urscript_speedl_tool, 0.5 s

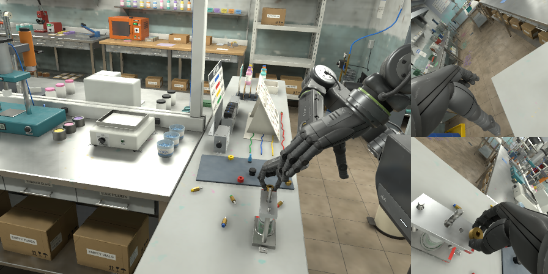R 238 572 899, 1 100 -1, -94 2 33, 17, tips 12 24 105, 21 54 106, 5 54 105, -9 36 47, -18 35 43. L 191 264 466, 0 100 0, 100 0 -3, 81, tips 13 10 103, 18 -89 104, 3 -90 105, -11 -90 102, -24 -88 86. Base. Camera 719, 2 41 91, 100 -5 0

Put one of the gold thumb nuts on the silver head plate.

speedl(in_tool([0.001, -0.002, -0.001, -0.02, 0.00, 1.13]), a=5) # right
rq_move(246) # right
set_thumb([0.000, 0.000, 0.000]) # right
set_index([0.000, 0.000, 0.000]) # right
set_middle([0.000, 0.000, 0.000]) # right
set_ring([0.000, 0.000, 0.000]) # right
set_little([0.000, 0.000, 0.000]) # right
speedl(in_tool([-0.003, 0.000, 0.001, 0.00, 0.00, 0.00]), a=5) # left
rq_move(0) # left
set_thumb([0.000, 0.000, 0.000]) # left
set_index([0.000, 0.000, 0.000]) # left
set_middle([0.000, 0.000, 0.000]) # left
set_ring([0.000, 0.000, 0.000]) # left
set_little([0.000, 0.000, 0.000]) # left
set_base([0.000, 0.000, 0.000])
